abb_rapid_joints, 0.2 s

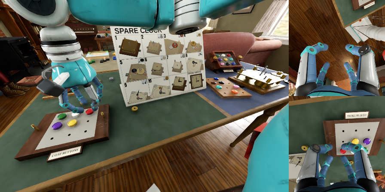R joints 69 27 -69 98 72 -92 61, 407 -49 86, 0 0 -100, 93 36 1, 35, tips 0 -24 123, 24 0 123, 0 24 123, -24 0 123. L joints 83 85 -55 116 -69 103 -36, 375 333 335, 0 0 -100, 0 -100 0, 61, tips 0 37 123, 37 0 123, 0 -37 123, -37 0 123. Torso joints 443. Base. Head -37 37. Camera 146 -52 270, 64 -48 -60, -60 -80 0
T_ROB_R: MoveAbsJ [69.3,26.6,-68.6,98.3,72.0,-92.1,61.2], vmax, fine, tool0;
T_ROB_R: g_MoveTo 34.5;
T_ROB_R: Set_thumb [0.0,-23.7,123.1];
T_ROB_R: Set_index [24.2,0.0,122.9];
T_ROB_R: Set_middle [0.0,24.3,123.0];
T_ROB_R: Set_ring [-24.3,0.0,122.9];
T_ROB_L: MoveAbsJ [83.2,84.6,-54.6,116.2,-68.6,102.6,-35.7], vmax, fine, tool0;
T_ROB_L: g_MoveTo 61.3;
T_ROB_L: Set_thumb [0.0,37.3,122.8];
T_ROB_L: Set_index [37.4,0.0,123.1];
T_ROB_L: Set_middle [0.0,-37.4,123.1];
T_ROB_L: Set_ring [-37.4,0.0,123.1];
Set_torso [443.2];
Set_base [0.0,0.0,0.0];
Set_head [-36.9,37.0];

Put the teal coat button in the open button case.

T_ROB_R: MoveAbsJ [65.5,35.7,-67.6,108.7,72.3,-92.8,62.7], vmax, fine, tool0;
T_ROB_R: g_MoveTo 34.3;
T_ROB_R: Set_thumb [0.0,-23.8,123.1];
T_ROB_R: Set_index [24.4,0.0,123.2];
T_ROB_R: Set_middle [0.0,23.6,123.2];
T_ROB_R: Set_ring [-23.6,0.0,123.1];
T_ROB_L: g_MoveTo 62.1;
T_ROB_L: Set_thumb [0.0,37.2,122.6];
T_ROB_L: Set_index [37.8,0.0,123.1];
T_ROB_L: Set_middle [0.0,-38.0,123.1];
T_ROB_L: Set_ring [-37.8,0.0,123.1];
Set_head [-36.8,37.0];
